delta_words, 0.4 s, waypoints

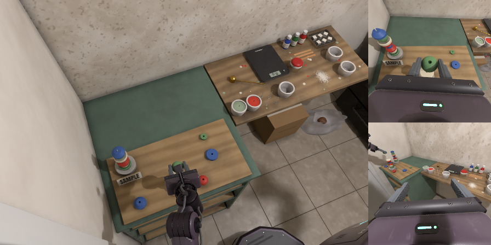R 815 906 455, -86 22 47, 47 -3 88, 110. L -21 950 324, -19 62 76, 97 -1 25, 42. Base. Camera 2033, 0 88 47, 100 0 0

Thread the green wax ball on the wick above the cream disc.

R right 0 tipaway 0 L left 4 down 11 near 1 tipaway 0 close 10 B500500500
